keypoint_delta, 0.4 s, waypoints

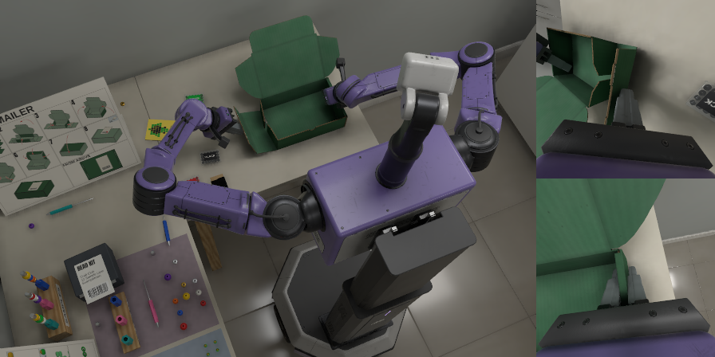R 202 1490 957, -20 84 51, 93 0 37, 14. L -83 1453 805, 59 78 23, -72 63 -29, 0. Base. Camera 2321, 0 91 40, 100 0 0

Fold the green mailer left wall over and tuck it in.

R499504497506496508488496501 L584445535381548448451546477 B500500500
